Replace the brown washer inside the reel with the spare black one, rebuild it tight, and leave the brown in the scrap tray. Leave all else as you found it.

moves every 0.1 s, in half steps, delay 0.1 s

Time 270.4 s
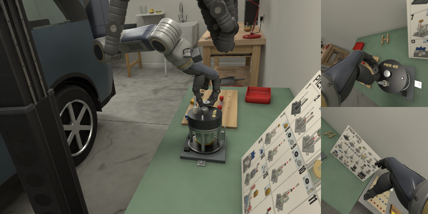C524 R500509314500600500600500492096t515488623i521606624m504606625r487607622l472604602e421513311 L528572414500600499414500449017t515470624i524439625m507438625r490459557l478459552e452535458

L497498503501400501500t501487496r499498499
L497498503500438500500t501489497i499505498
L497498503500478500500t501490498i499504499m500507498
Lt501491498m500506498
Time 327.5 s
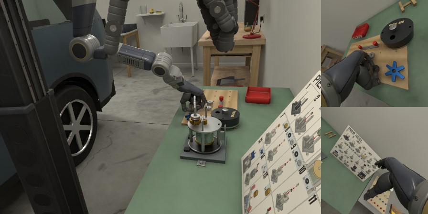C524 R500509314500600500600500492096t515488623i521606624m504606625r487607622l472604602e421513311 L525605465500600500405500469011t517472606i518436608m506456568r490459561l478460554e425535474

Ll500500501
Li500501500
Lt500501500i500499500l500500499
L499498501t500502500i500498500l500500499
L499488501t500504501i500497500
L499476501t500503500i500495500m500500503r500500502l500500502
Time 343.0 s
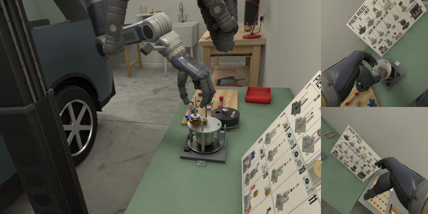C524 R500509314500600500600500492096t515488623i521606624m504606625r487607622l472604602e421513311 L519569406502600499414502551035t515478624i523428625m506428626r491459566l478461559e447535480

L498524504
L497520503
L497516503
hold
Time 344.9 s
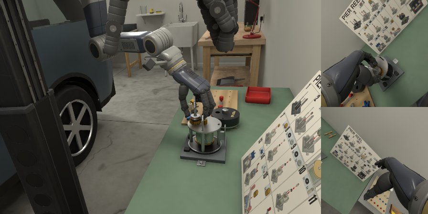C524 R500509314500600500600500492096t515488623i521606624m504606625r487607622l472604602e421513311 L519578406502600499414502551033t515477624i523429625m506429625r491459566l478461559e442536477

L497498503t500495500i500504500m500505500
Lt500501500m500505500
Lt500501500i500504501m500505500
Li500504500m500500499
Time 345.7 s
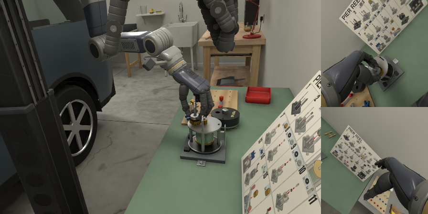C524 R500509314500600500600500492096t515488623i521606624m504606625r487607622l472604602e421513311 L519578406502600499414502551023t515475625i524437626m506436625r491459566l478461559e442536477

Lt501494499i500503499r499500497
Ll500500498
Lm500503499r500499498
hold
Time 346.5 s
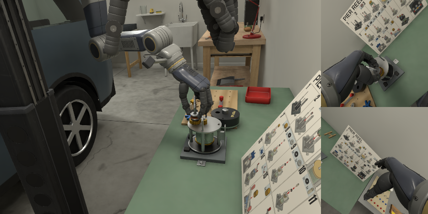C524 R500509314500600500600500492096t515488623i521606624m504606625r487607622l472604602e421513311 L519576406502600499414502551021t515473625i524437626m507438626r490459562l479461556e442536477

L499462501
L497470503
L497482503
hold
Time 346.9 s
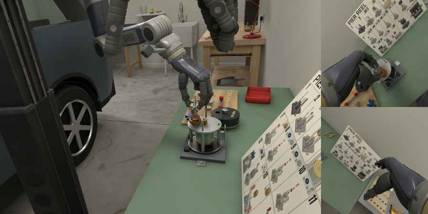C524 R500509314500600500600500492096t515488623i521606624m504606625r487607622l472604602e421513311 L519569406502600499414502551021t515473625i524437626m507438626r490459562l479461556e446535479

hold
hold
hold
hold
L498500504
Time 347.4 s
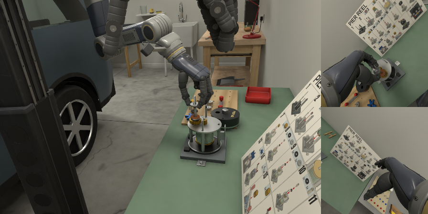C524 R500509314500600500600500492096t515488623i521606624m504606625r487607622l472604602e421513311 L519568406502600499414502551021t515473625i524437626m507438626r490459562l479461556e447535479

hold
hold
hold
L497488503
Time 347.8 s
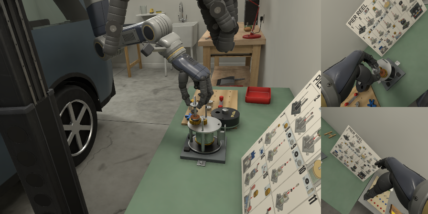C524 R500509314500600500600500492096t515488623i521606624m504606625r487607622l472604602e421513311 L519569406502600499414502551021t515473625i524437626m507438626r490459562l479461556e446535479

L497476503
L497464503e532494514
L499456501
L499452501
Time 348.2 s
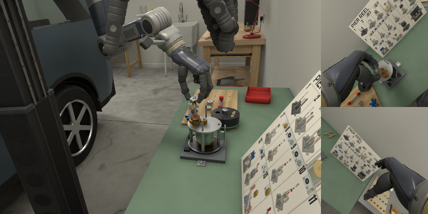C524 R500509314500600500600500492096t515488623i521606624m504606625r487607622l472604602e421513311 L519562406502600499414502551021t515473625i524437626m507438626r490459562l479461556e452534481

L500448506
L510450526
L523458549
L533482570500498500500
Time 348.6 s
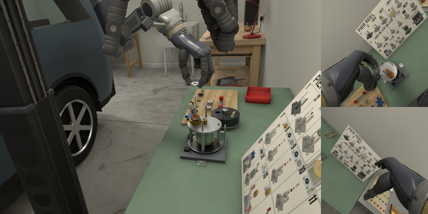C524 R500509314500600500600500492096t515488623i521606624m504606625r487607622l472604602e421513311 L521552409502600499414502551021t515473625i524437626m507438626r490459562l479461556e457533483

L540504586e471504516
L538520593
L532528595500498500500
L525534593
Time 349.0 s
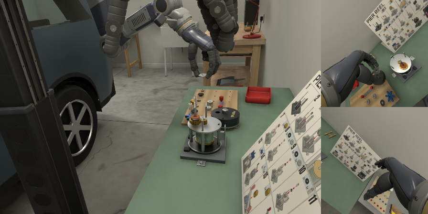C524 R500509314500600500600500492096t515488623i521606624m504606625r487607622l472604602e421513311 L529554428502600499414502550021t515473625i524437626m507438626r490459562l479461556e451534486

L518538592
L510544591500498500500
L501548591
L494550589
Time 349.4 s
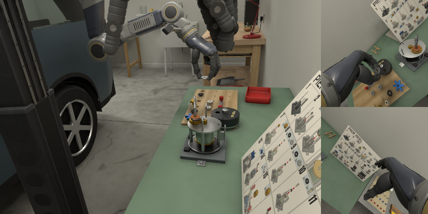C524 R500509314500600500600500492096t515488623i521606624m504606625r487607622l472604602e421513311 L533563447502600498413502549021t515473625i524437626m507438626r490459562l479461556e440536479

L491554586503498500500
L489560583
L486564580
L485568570500500500500
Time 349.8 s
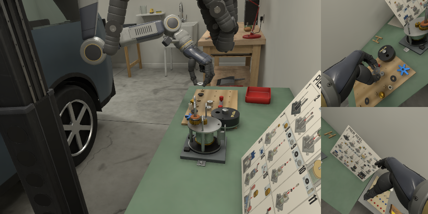C524 R500509314500600500600500492096t515488623i521606624m504606625r487607622l472604602e421513311 L531575466502600499412502548021t515473625i524437626m507438626r490459562l479461556e435536468

L486572562
L488572543500498500500
L493566525
L497550511
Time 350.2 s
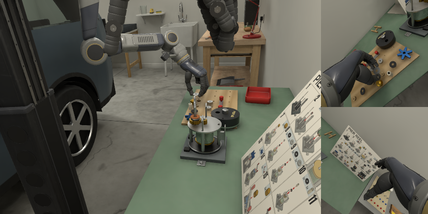C524 R500509314500600500600500492096t515488623i521606624m504606625r487607622l472604602e421513311 L529591477501600498412502547021t515473625i524437626m507438626r490459562l479461556e435536466

L498532504501500499500
L499520501
L499512501
hold
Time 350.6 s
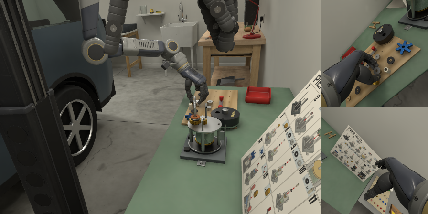C524 R500509314500600500600500492096t515488623i521606624m504606625r487607622l472604602e421513311 L529598478502600499412502547021t515473625i524437626m507438626r490459562l479461556e435536467

L499500501
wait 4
L497498500
hold
hold
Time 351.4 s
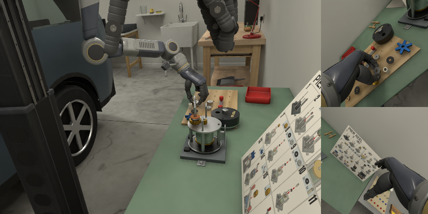C524 R500509314500600500600500492096t515488623i521606624m504606625r487607622l472604602e421513311 L529598477502600499412502547021t515473625i524437626m507438626r490459562l479461556e435536467

hold
L501502501
L504506502
L503508500
L499512501
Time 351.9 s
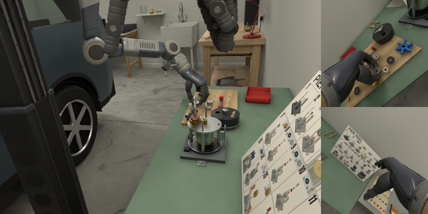C524 R500509314500600500600500492096t515488623i521606624m504606625r487607622l472604602e421513311 L530600477502600499412502547021t515473625i524437626m507438626r490459562l479461556e435536469

L497512503
L499508501
hold
hold
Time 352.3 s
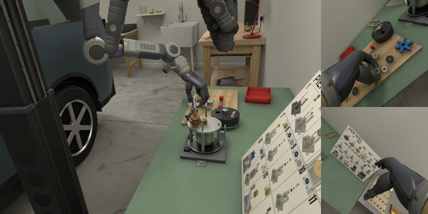C524 R500509314500600500600500492096t515488623i521606624m504606625r487607622l472604602e421513311 L530602477502600499412502547021t515473625i524437626m507438626r490459562l479461556e436536470

hold
Lt501497499i500502499m500502499
Lt500499500i500501500m500501500
Lt500501500i500498500m500498500
Lt500503500i500497500m500497500
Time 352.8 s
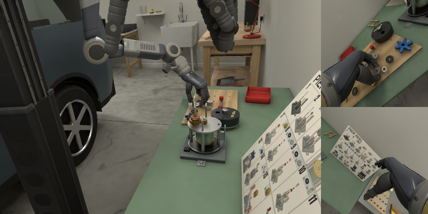C524 R500509314500600500600500492096t515488623i521606624m504606625r487607622l472604602e421513311 L530602477502600499412502547022t515474625i524437626m507438626r490459562l479461556e436536470

L499492501t500504500i500495500m500495500
L499482501t500506500i500492500m500491500r500500501l500500501
L497468503t500503500r500500502l500500502
L497452500500502500500t500501500r500501503
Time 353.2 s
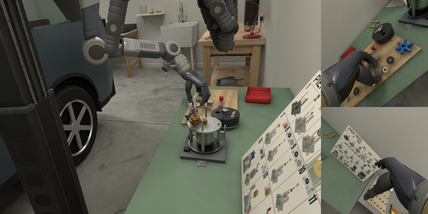C524 R500509314500600500600500492096t515488623i521606624m504606625r487607622l472604602e421513311 L530599477502600499412502547034t515479625i524430626m507430626r490459562l478461557e435536469

L495434488500514500500t500499500i500499500m500499500r500500502l500500502
L494420476500528500500r500500502
L493422460500536500500r500500501
L490430447499538501500e508498544
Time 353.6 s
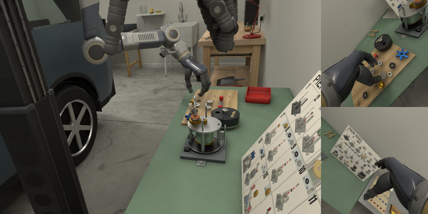C524 R500509314500600500600500492096t515488623i521606624m504606625r487607622l472604602e421513311 L529584474502600499419502559036t515479625i524428626m507428626r490459565l478461559e436536469

L489438440499538501500e509496549
L489446440500536500500e514496552
L489452434500538500500
L488456433499538501500
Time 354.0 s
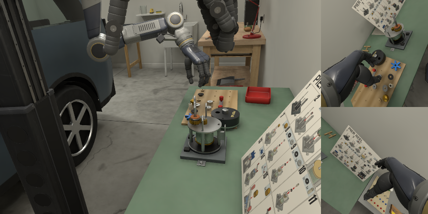C524 R500509314500600500600500492096t515488623i521606624m504606625r487607622l472604602e421513311 L527571460501600499439502579036t515479625i524428626m507428626r490459566l478461559e438536478

L488460433497536500500
L488462433497536500500
L486466431499538501500
L488468430500538500500
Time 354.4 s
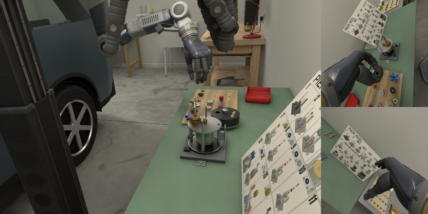C524 R500509314500600500600500492096t515488623i521606624m504606625r487607622l472604602e421513311 L525562445500600498464502593036t515479625i524428626m507428626r490459566l478461559e446534490

L488470427499536499500
L487472426497536500500
L487476423497536500500
L487480420500536500500
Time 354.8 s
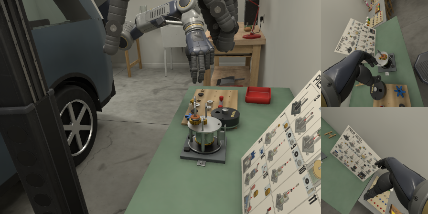C524 R500509314500600500600500492096t515488623i521606624m504606625r487607622l472604602e421513311 L522556428500600498491502600036t515479625i524428626m507428626r490459566l478461559e460529496

L484488417500536500500e578468488
L486498419499536499500
L489516434499530499500
L491532454497524500500
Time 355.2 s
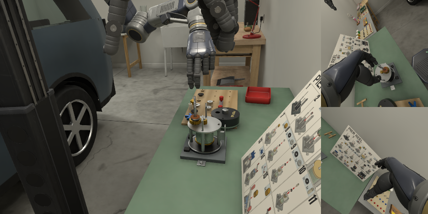C524 R500509314500600500600500492096t515488623i521606624m504606625r487607622l472604602e421513311 L520555410500600499519501598036t515479625i524428626m507428626r490459566l478461559e477522493

L494542478
L494544497499504499500
L496542504
L498538504
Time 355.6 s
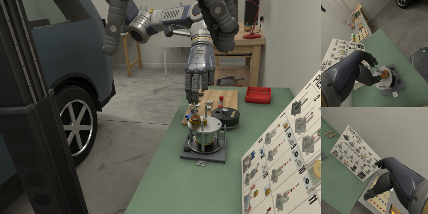C524 R500509314500600500600500492096t515488623i521606624m504606625r487607622l472604602e421513311 L519564406500600498527502596036t515479625i524428626m507428626r490459566l478461559e479522488

L500536503
L499532501
L499528501500500500500
L497526503
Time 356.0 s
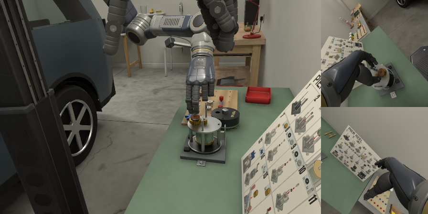C524 R500509314500600500600500492096t515488623i521606624m504606625r487607622l472604602e421513311 L519572406500600498527502596036t515479625i524428626m507428626r490459566l478461559e477524487

L497522503
L497516503
L498508504
hold
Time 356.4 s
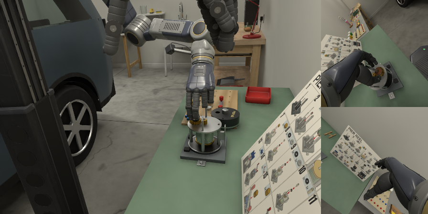C524 R500509314500600500600500492096t515488623i521606624m504606625r487607622l472604602e421513311 L519576406499600498527502596036t515479625i524428626m507428626r490459566l478461559e476525486

hold
L499498501
hold
L499502501
L499508501
L497510503
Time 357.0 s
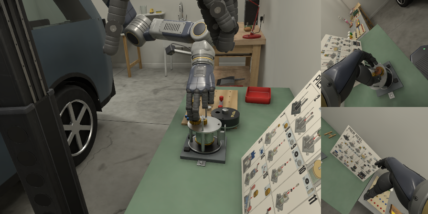C524 R500509314500600500600500492096t515488623i521606624m504606625r487607622l472604602e421513311 L519577406499600498527502596036t515479625i524428626m507428626r490459566l478461559e476525486

L497508503
hold
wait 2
Lt500493500i499506500m500506500
hold
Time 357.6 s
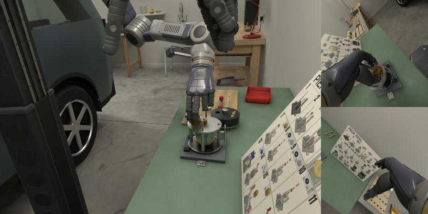C524 R500509314500600500600500492096t515488623i521606624m504606625r487607622l472604602e421513311 L519578406499600498527502596036t515479625i524428626m507428626r490459566l478461559e476525486

Lt500493500i500506500m500506500
Lt500494500i500506500m500506500
Lt500499500i500506500m500506500
Lt500497499i500502499m500502499
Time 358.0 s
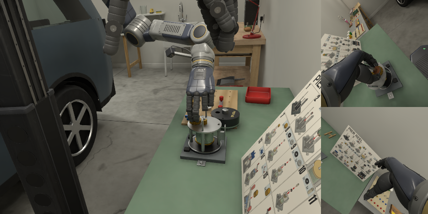C524 R500509314500600500600500492096t515488623i521606624m504606625r487607622l472604602e421513311 L519578406499600498527502596023t515472625i524434626m507435626r490459566l478461559e476525486

Lt500493498i500502499m499502498r500500499l501500499
Lr500500498l501500498
Lr500500497
Lt501494499l500500498
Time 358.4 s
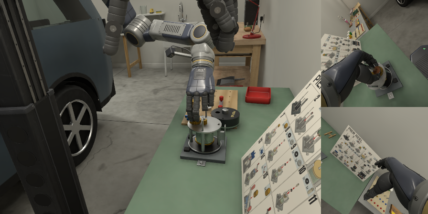C524 R500509314500600500600500492096t515488623i521606624m504606625r487607622l472604602e421513311 L519578406499600498527502596021t515472625i524435626m506436625r490459565l479461558e476525486

hold
hold
L497488500
L499476501e510494508
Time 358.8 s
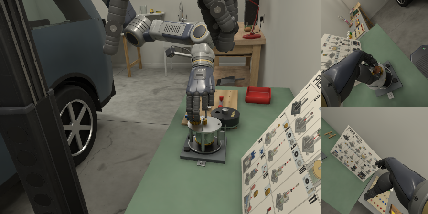C524 R500509314500600500600500492096t515488623i521606624m504606625r487607622l472604602e421513311 L519578406499600498527502596021t515472625i524435626m506436625r490459563l479461556e476525486

L499464501e512492511
L497458503e510492508
L497464503
L499474501
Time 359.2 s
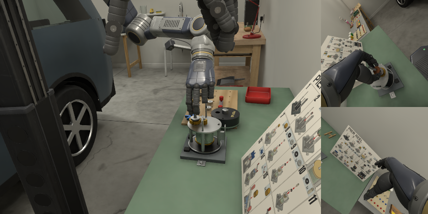C524 R500509314500600500600500492096t515488623i521606624m504606625r487607622l472604602e421513311 L519572406500600498527502596021t515472625i524435626m506436625r490459563l479461556e478524488

L499486501
hold
hold
hold
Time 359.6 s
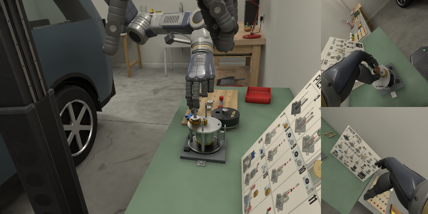C524 R500509314500600500600500492096t515488623i521606624m504606625r487607622l472604602e421513311 L519568406500600498527502596021t515472625i524435626m506436625r490459563l479461556e478523488

L497486503
L497472503t500495499i499503499r500499499l500499499
L499460501
L497452503
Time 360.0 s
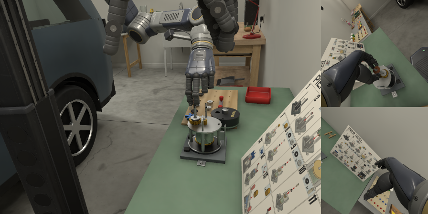C524 R500509314500600500600500492096t515488623i521606624m504606625r487607622l472604602e421513311 L519564406500600498527502596021t515472625i524435626m506436625r490459562l478460556e479523488

L497458503
L499470501
L499484501
hold
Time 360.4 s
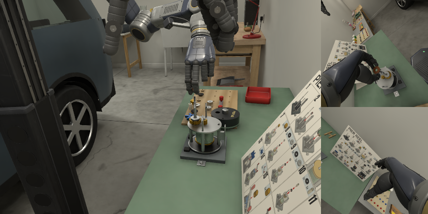C524 R500509314500600500600500492096t515488623i521606624m504606625r487607622l472604602e421513311 L519557406500600498527502596021t515472625i524435626m506436625r490459562l478460556e481521489

hold
hold
hold
L498500504
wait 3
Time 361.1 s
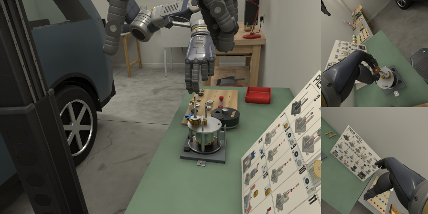C524 R500509314500600500600500492096t515488623i521606624m504606625r487607622l472604602e421513311 L519557406499600498527502596021t515472625i524435626m506436625r490459562l478460556e481521489

B500502496
B501509484
B502519468
B504528453
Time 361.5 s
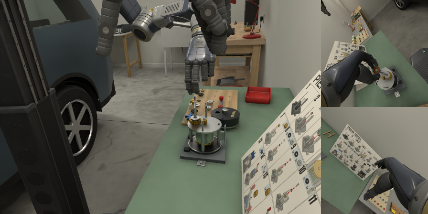C524 R497509313500600501599500489096t515488623i521606624m504606625r487607622l472604602e419513313 L519557404499600498530502595021t515472625i524435626m506436625r490459562l478460556e483521489

B505534442
B506538435
B506540432
L499500499 B506538433
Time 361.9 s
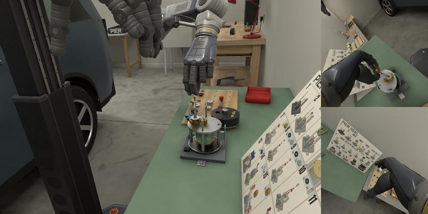C524 R481508316500600500596500471096t515488623i521606624m504606625r487607622l472604602e405513327 L519557402499600498546502589021t515472625i524435626m506436625r490459562l478460556e497521491

B505534440
B504528451
B503520465
B502511480
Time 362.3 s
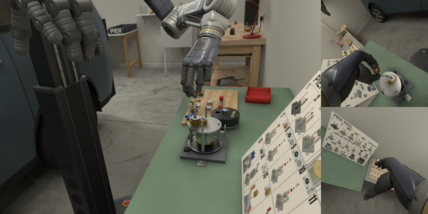C524 R466508320500600500590500455096t515488623i521606624m504606625r487607622l472604602e393513346 L518557399499600498561502579021t515472625i524435626m506436625r490459562l478460556e513521490

Lt499495498
hold
hold
hold
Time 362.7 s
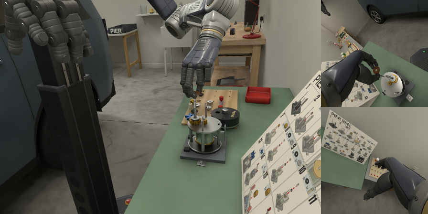C524 R464509320500600500589500454096t515488623i521606624m504606625r487607622l472604602e391513349 L518557398499600499562502578021t514472624i524435625m506436625r490459562l478460556e516521489

hold
hold
hold
hold
